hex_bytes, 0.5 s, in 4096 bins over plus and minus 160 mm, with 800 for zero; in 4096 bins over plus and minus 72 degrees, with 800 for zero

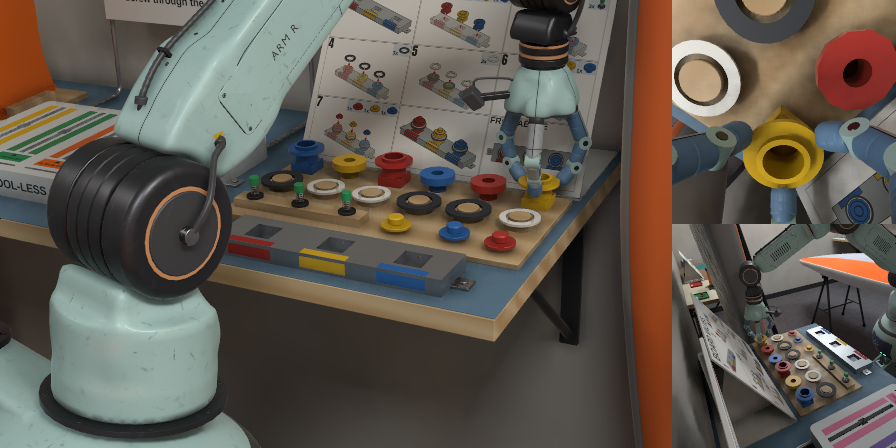R 236 535 1326, 0 100 0, 31 0 95, 45, tips 0 -31 146, 26 15 146, -27 15 146. Camera 1431, -2 41 91, 100 4 0

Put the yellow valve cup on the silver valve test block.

8AB7506D4800800800C9380080080080080080080C7FF7F8
